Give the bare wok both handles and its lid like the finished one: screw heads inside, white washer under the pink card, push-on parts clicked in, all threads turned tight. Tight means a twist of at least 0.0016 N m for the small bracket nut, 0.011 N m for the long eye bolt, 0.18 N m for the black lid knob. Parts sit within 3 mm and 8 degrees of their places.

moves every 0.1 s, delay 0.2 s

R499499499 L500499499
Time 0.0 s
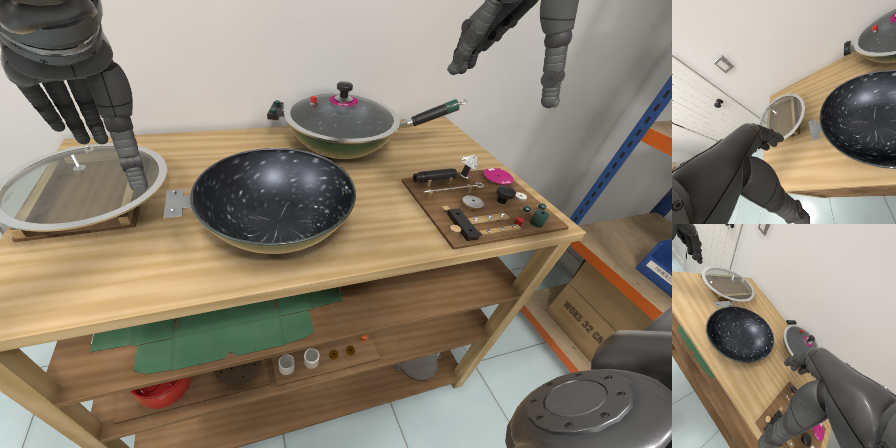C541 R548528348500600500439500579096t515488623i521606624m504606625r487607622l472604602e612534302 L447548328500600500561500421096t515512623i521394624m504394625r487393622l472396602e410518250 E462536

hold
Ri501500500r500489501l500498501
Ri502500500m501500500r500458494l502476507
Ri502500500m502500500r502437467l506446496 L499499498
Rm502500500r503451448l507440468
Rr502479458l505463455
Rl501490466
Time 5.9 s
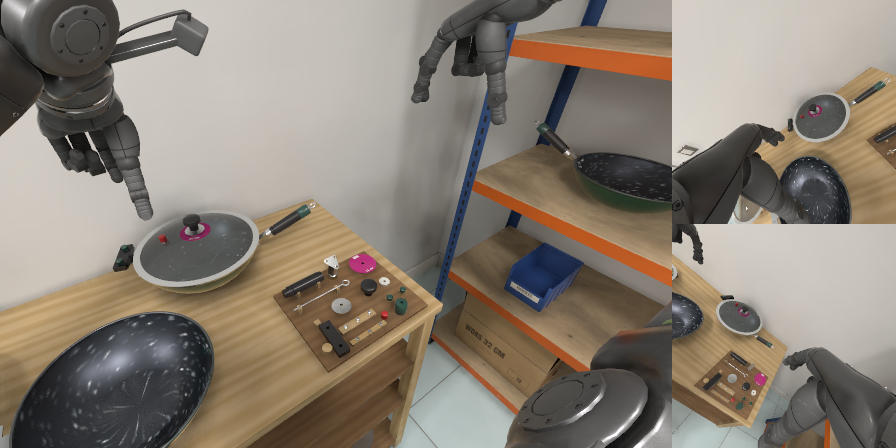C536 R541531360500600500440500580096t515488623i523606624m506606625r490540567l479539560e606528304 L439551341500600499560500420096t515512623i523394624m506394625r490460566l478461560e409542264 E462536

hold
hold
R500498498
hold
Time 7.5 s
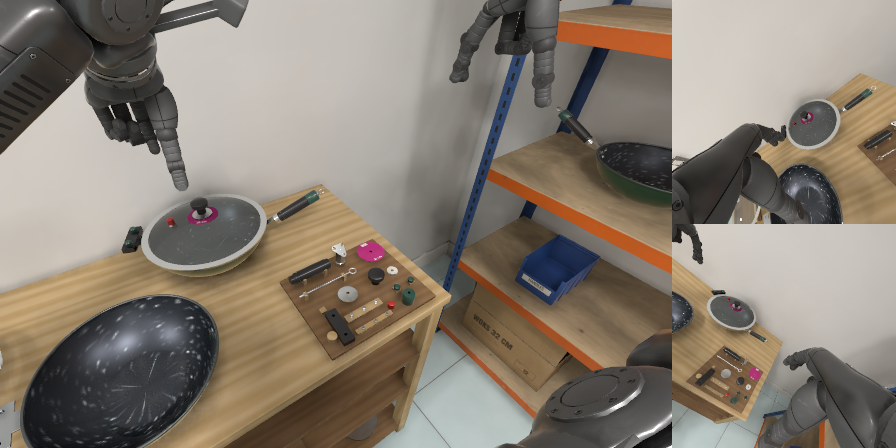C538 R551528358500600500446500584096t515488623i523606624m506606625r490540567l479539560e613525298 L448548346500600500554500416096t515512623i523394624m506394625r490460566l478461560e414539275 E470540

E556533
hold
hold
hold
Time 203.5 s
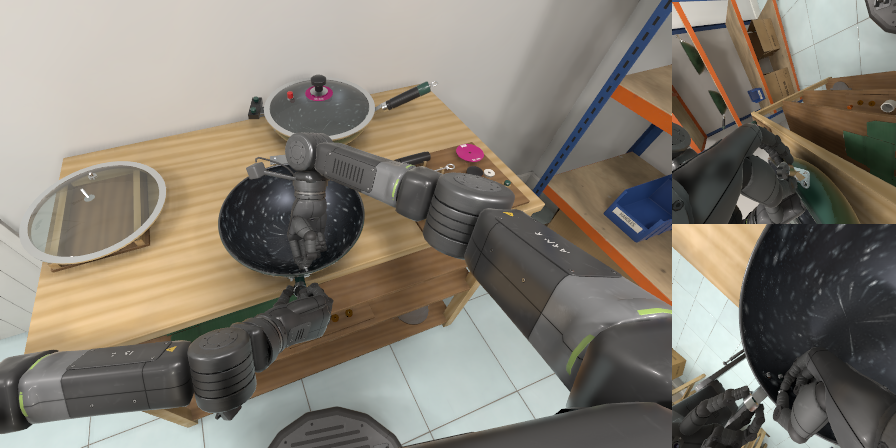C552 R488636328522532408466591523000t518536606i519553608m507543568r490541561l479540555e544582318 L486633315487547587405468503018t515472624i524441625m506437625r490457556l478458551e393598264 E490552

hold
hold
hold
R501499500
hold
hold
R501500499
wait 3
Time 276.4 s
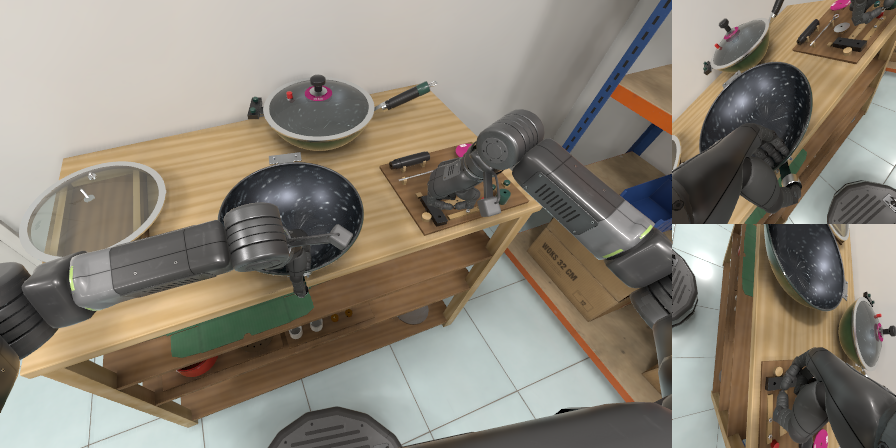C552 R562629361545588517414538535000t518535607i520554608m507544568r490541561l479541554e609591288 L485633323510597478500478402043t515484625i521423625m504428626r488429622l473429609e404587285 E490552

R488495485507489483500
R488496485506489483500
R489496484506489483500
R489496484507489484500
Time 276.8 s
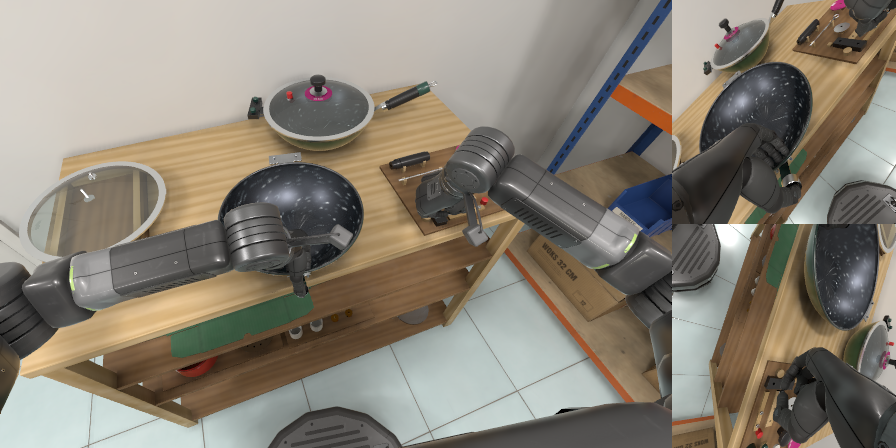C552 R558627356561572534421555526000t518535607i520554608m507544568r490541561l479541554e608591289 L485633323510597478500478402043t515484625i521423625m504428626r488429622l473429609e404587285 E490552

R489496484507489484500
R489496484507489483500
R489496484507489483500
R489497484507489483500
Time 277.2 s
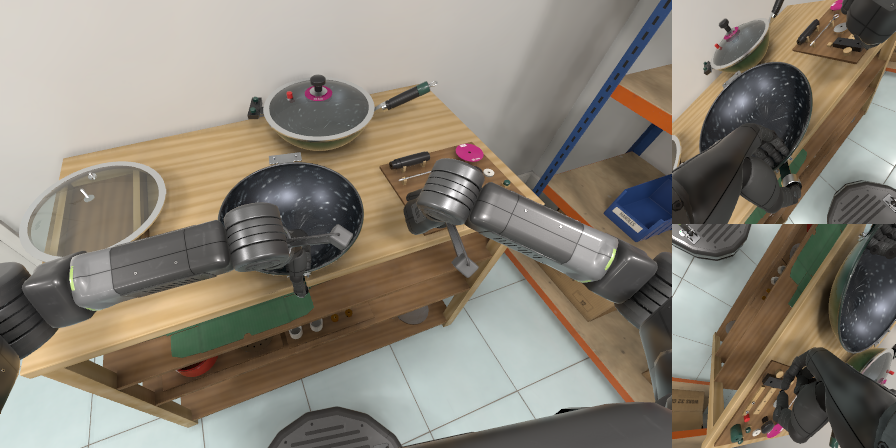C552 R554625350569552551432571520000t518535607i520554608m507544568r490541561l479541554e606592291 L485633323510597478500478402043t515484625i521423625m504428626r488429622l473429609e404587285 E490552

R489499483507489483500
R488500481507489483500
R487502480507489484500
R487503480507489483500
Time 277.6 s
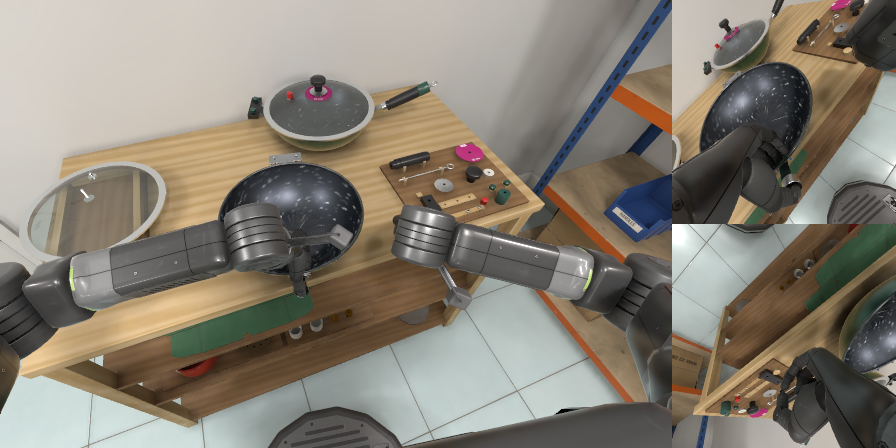C552 R550623344569528566448584518000t518535607i520554608m507544568r490541561l479541554e602594293 L486633323510597478500478402043t515484625i521423625m504428626r488429622l473429609e404587285 E490552

R487504479506489483500 Lt500488498
R487504479507489483500
R487504479507489484500
R487504479507489483500e489518491 Lm500504499
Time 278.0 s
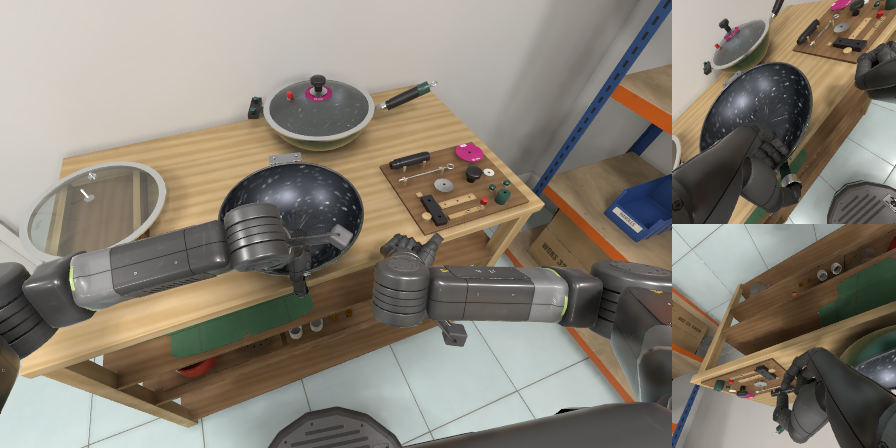C552 R544624336561505579467592520000t518535607i520554608m507544568r490541561l479541554e597598294 L486633323510597478500478402043t515484625i521423625m504428626r488429622l473429609e404587285 E490552

R487504479507489483500e491525479
R488504479507489483500e493524476
R489503480507489484500e495517481
R488504481507489484500e495514485
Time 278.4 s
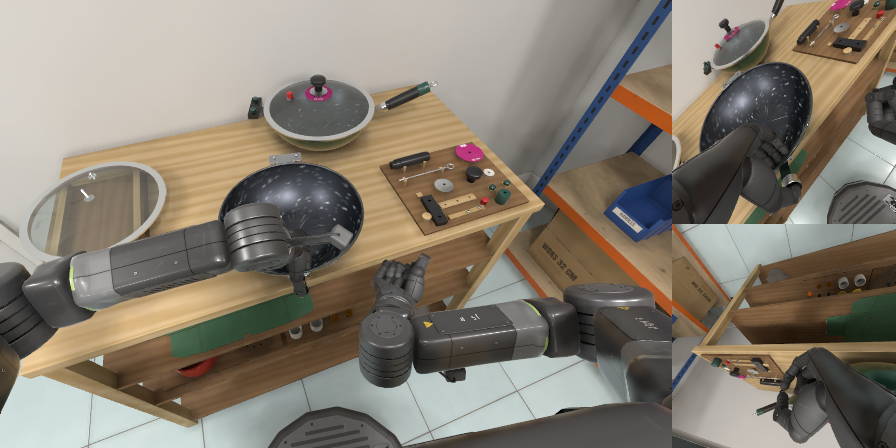C552 R539625328546483587486596526000t518535607i520554608m507544568r490541561l479541554e592605290 L486633323510597478500478402043t516484624i521423625m504428626r488429622l473429609e404587285 E490552

R484506480507489483500e494515483
R479509481506489484500e491518478
R471514483505491488500e483523472
R465519487504494492500e475527468
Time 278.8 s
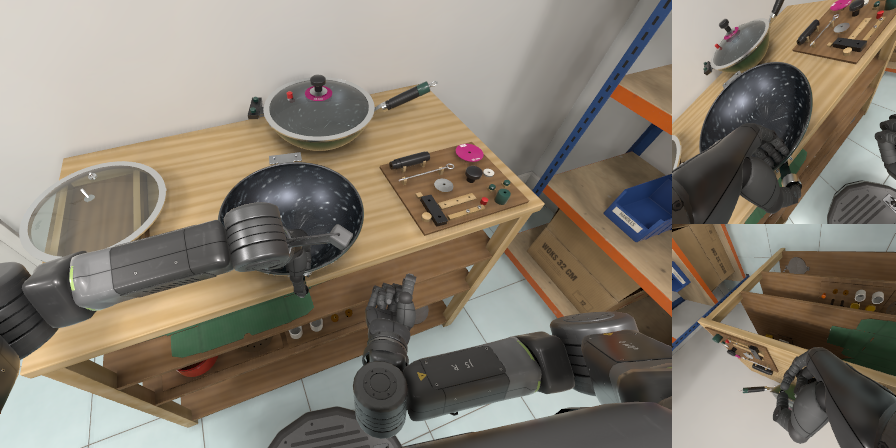C552 R532627320525466591504594534000t518535607i520554608m507544568r490541561l479541554e589612283 L486633323510597478500478402043t516484624i521423625m504428626r488429622l473429609e404587285 E490552

R461521491502497495500e469527464
R459523494e464524462
R459523496e462520462
R459522496e460515470
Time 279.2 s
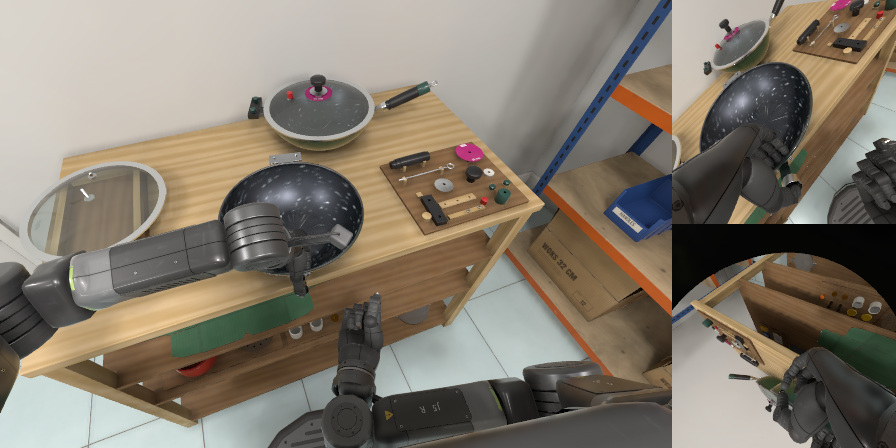C552 R517634315515459590512591539000t518535607i520554608m507544568r490541561l479541554e580622270 L485633323510597478500478402043t516483624i521423625m504428626r488429622l473429609e404587285 E490552

R458518497e458510483
R456512499e456505495
R455506502
R456500503
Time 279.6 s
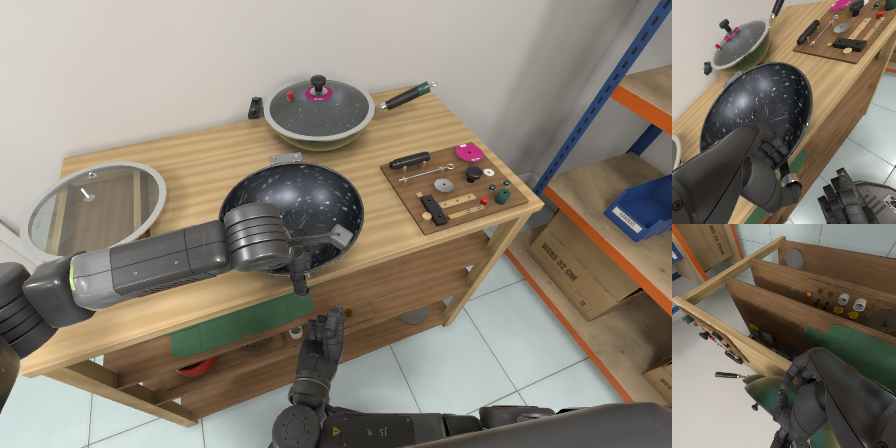C552 R499643314515459590512591539000t518535607i520554608m507544568r490541561l479541554e563629258 L486633323511597479500479402043t516483624i521423625m504428626r488429622l473429609e405587286 E490552

R460496505e461494512
R466494507e466491521
R481492513e482492521
R495491518e496495516
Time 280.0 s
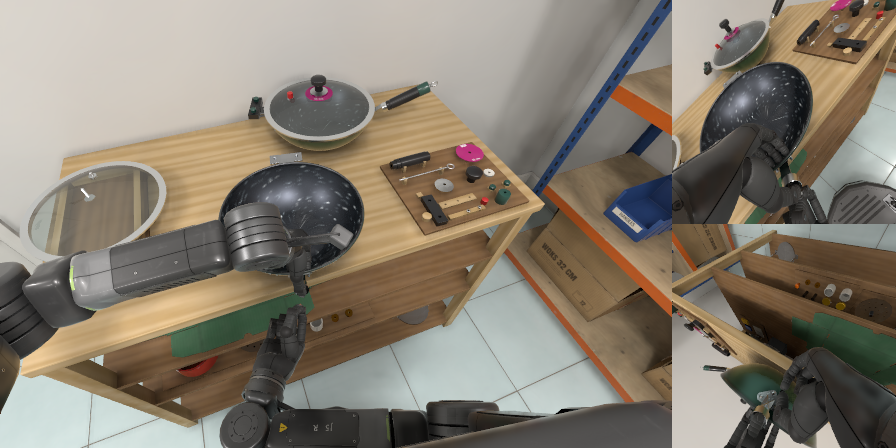C552 R481643316515459590512591539000t518535607i520554608m507544568r490541561l479541554e544628259 L486633323511597479500478402043t516483624i521423625m504428626r488429622l473429609e405587286 E490552

R503492516e503497514
R505494512e504497513
R504496507e503497511
R502497505e502497509
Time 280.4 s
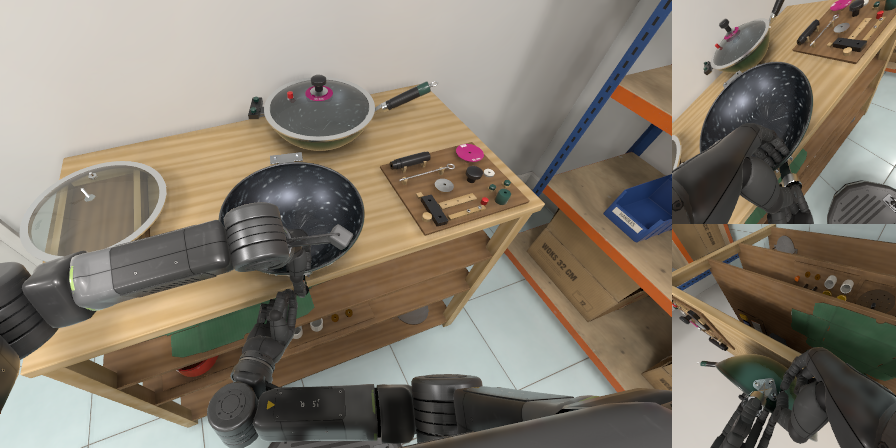C552 R479640322515460590512591539000t518535607i520554608m507544568r490541561l479541554e540625268 L486633323511597478500478402043t516483624i521423625m504428625r488429622l473429609e405587285 E490552

Re501498506
hold
hold
hold
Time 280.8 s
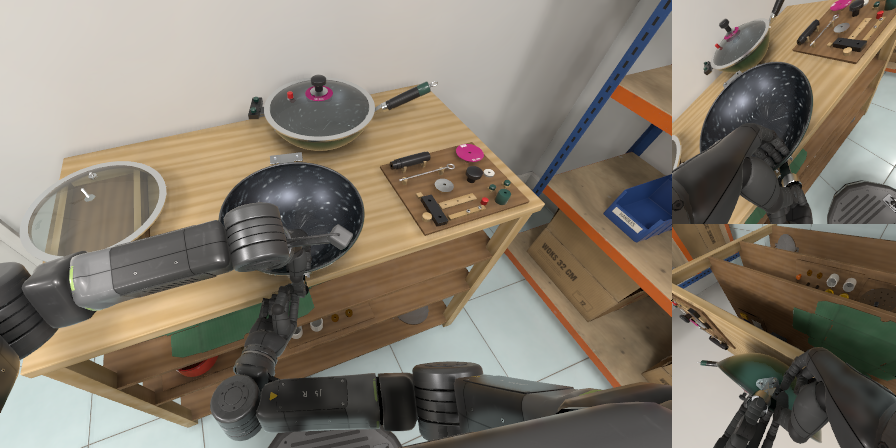C552 R479640324514460590512591539000t518535607i520554608m507544568r490541561l479541554e541625271 L486633323511597478500478402043t516484624i521423625m504428625r488429622l473429609e405587285 E490552

hold
hold
hold
hold
hold
hold
hold
R502500500
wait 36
R501498501
hold
R501497501
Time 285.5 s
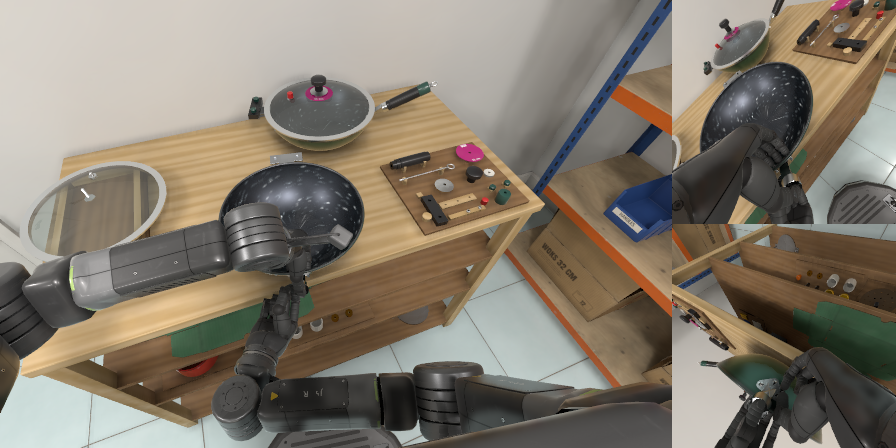C552 R480640324515460590512591539000t518535607i520554608m507544568r490541561l479541554e541625271 L486633323511597478500478402043t516483624i521423625m504428625r488429622l473429609e405587285 E490552

R501497501
hold
R501499501
R501499502
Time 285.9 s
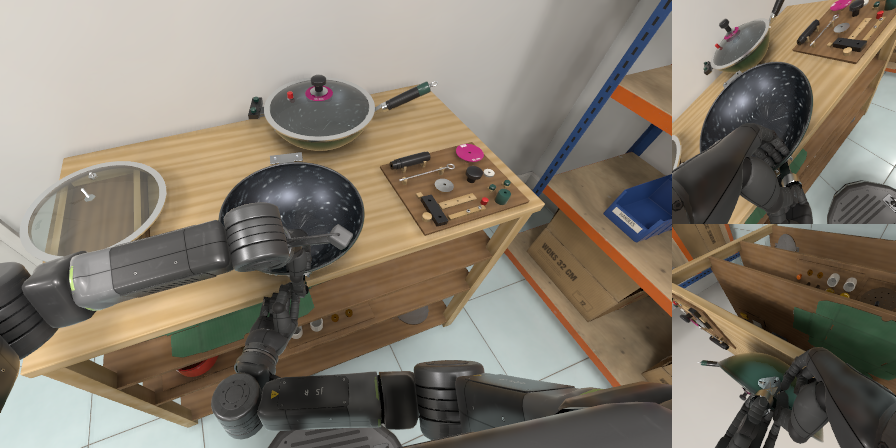C552 R480639324515460590512591539000t518535607i520554608m507544568r490541561l479541554e541625271 L486633323511597478500478402043t516483624i521423625m504428625r488429622l473429609e405587285 E490552

R501498502
hold
hold
hold
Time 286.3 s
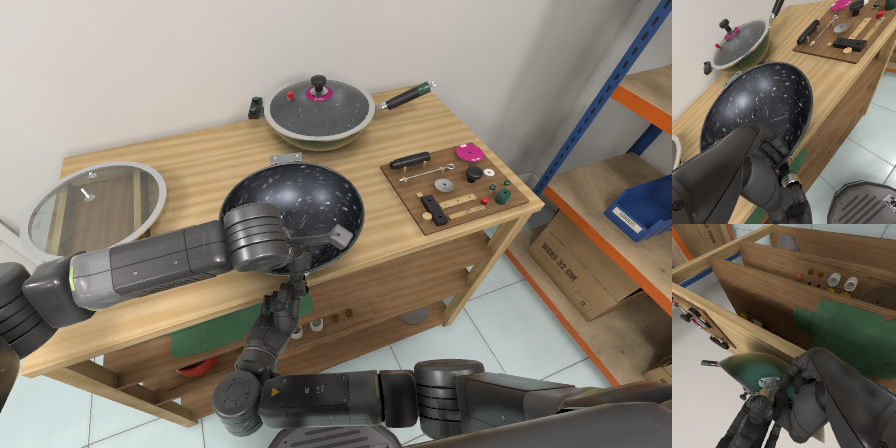C552 R480639325515460590512591539000t518535607i520554608m507544568r490541561l479541554e541624272 L486633323511597478500478402043t516484624i521423625m504428625r488429622l473429609e405587285 E490552

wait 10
Rt501504498i500498499
hold
hold
hold
hold
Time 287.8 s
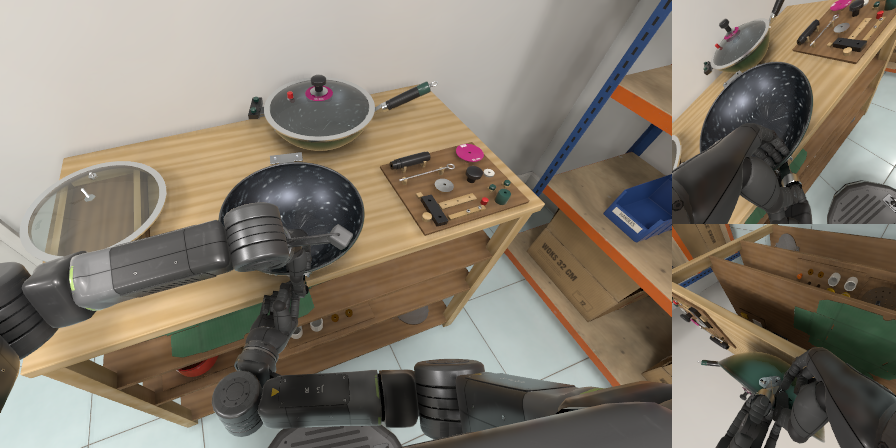C552 R480638325515460590512591539000t518536607i519554608m507544568r490541561l479541554e541624272 L486633323511597478500478402043t516483624i521423625m504428625r488429622l473429609e405587285 E490552

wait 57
Rt500503498
hold
hold
R500499500
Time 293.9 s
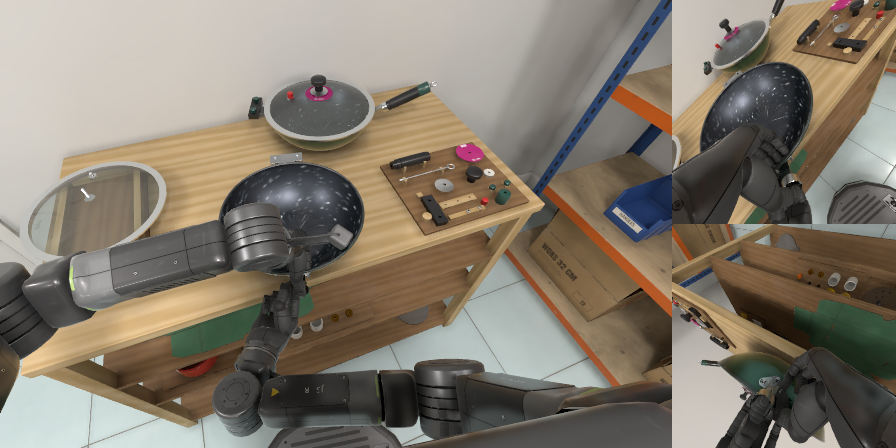C552 R480638325515460590512591539000t518536607i519554608m507544568r490541561l479541554e541624272 L486633323511597478500478402043t516483624i521423625m504428625r488429622l473429609e405587285 E490552

R500499501
hold
R500499501
hold
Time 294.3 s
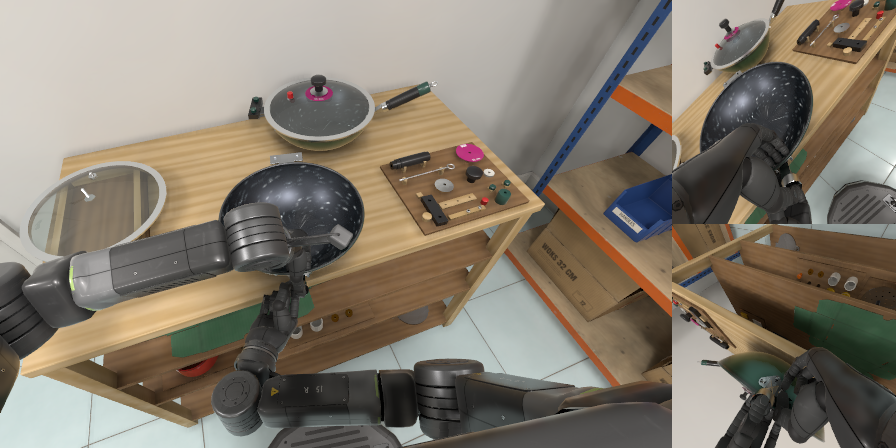C552 R480638325515460590512591539000t518536606i519554609m507544568r490541561l479541554e541624272 L486633323511597478500478402043t516483624i521423625m504428625r488429622l473429609e405587285 E490552

hold
R501499500
hold
hold
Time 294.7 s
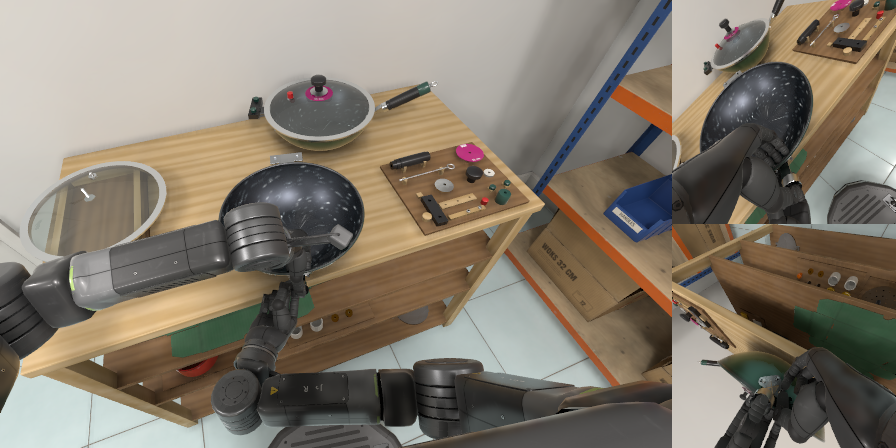C552 R480638325515460590512591539000t518536606i519554609m507544568r490541561l479541554e541624272 L486633323511597478500478402043t516483624i521423625m504428625r488429622l473429609e405587285 E490552

hold
hold
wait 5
Rt500502500i500496498
hold
